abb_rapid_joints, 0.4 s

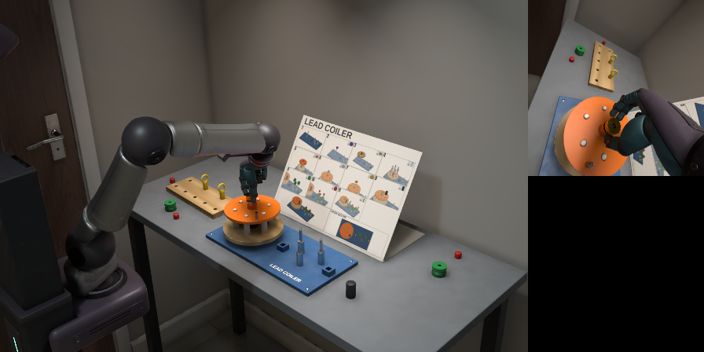R joints 66 34 63 92 6 60 -78, 511 -58 938, 0 0 -100, 43 90 0, 32, tips 15 23 125, 24 70 126, 6 70 125, -10 40 66, -21 39 60. Torso joints 544. Base. Camera -463 -1225 1733, 59 68 -44, 74 -68 -5
MoveAbsJ [65.9,34.3,62.8,92.5,6.4,59.8,-78.1], vmax, fine, tool0;
g_MoveTo 32.3;
Set_thumb [15.2,22.9,124.6];
Set_index [23.8,70.0,125.5];
Set_middle [6.0,70.3,124.9];
Set_ring [-10.2,39.8,66.2];
Set_little [-21.3,38.8,59.5];
Set_torso [543.6];
Set_base [0.0,0.0,0.0];

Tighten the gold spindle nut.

MoveAbsJ [53.3,48.6,64.8,74.5,-7.1,90.3,-103.5], vmax, fine, tool0;
g_MoveTo 21.6;
Set_thumb [15.0,26.5,124.7];
Set_index [23.8,63.1,125.5];
Set_middle [6.0,63.9,125.4];
Set_ring [-10.2,39.7,66.2];
Set_little [-20.9,38.5,58.7];
